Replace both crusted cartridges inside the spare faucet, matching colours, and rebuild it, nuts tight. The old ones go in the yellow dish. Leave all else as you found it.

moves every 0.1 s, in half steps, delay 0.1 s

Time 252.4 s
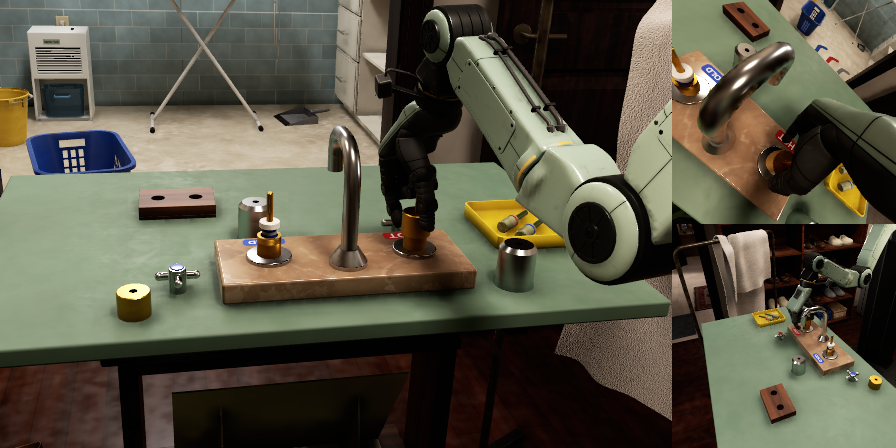C523 R527602500511595471466531589041t516512649i519592650m508552589r487548580e564570416

R474502537500496500500t504508500
R493502544500496500500t501509499
R512502543500494500500t498509499
R533502535500494500500t494508499
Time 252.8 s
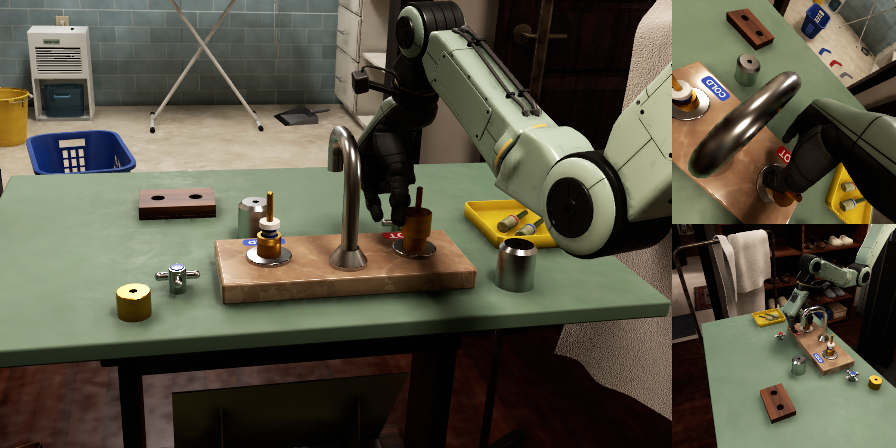C523 R522602507513595471463532587035t527518649i519592650m508552589r487548580e562565423

R546504517503494501500
R550504493507494505500t489499500
R541500471515494508500t492494501
R525496452523494511500t495491501
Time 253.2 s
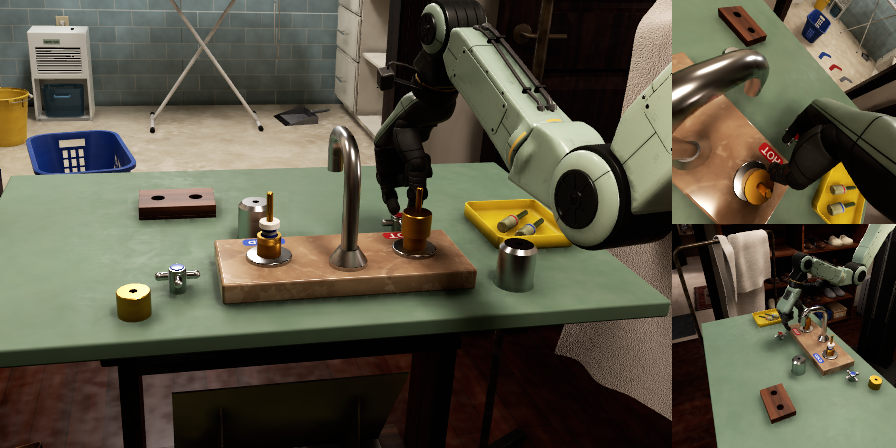C523 R532602510511596475459527587024t518529647i519592650m508552589r487548580e568569419

R506492439529496513500t499492501
R490492434529498514500t501494500
R483496444523488511500t503496500
R490502471510464506500t503499500
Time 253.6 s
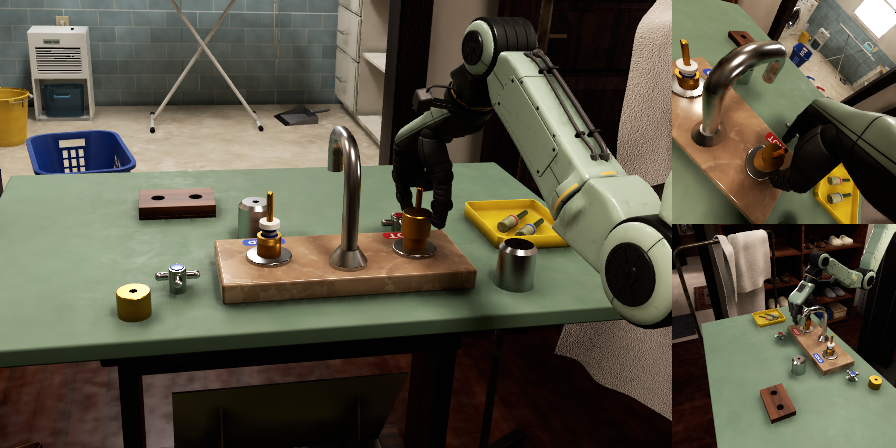C523 R533599498501600497454503589033t516519648i519592650m508552589r487548580e576579398

R495504494501458502500t503505500i500497500
Ri500495500
Rt501505500i500495500
R496504496499504498500t501504500i500495500
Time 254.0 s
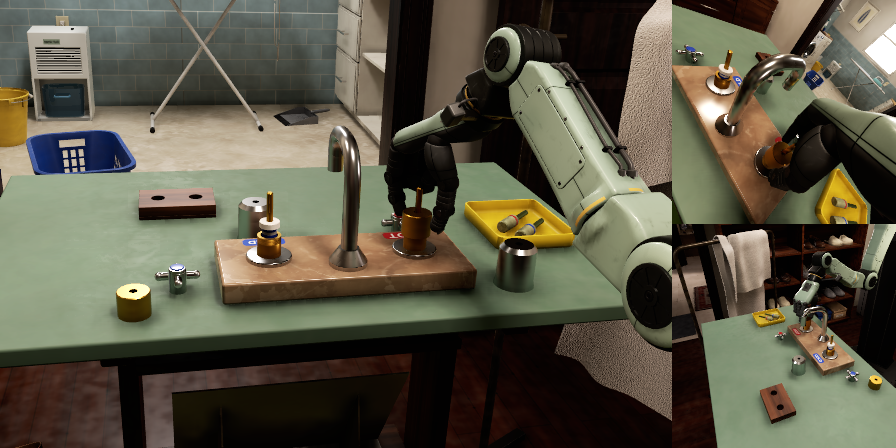C523 R532599497500600500436500577028t519523648i520588650m508552589r487548580e577579400

Ri500495500
R495504498500504500500t501503500i500499500
R496504497500504500500t500503500
R496504497t500504500
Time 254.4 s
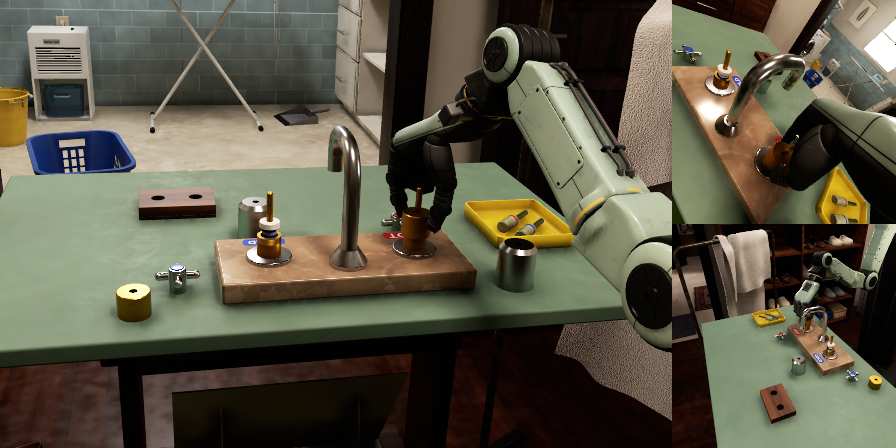C523 R532599497500600499439500579024t520526648i520586650m508552589r487548580e577579399

Rt500504500
Rt500504500
Ri500494499
Rt501513497i502484497m500500497r500500497
Rt502523493i504474493m500499496r500500496
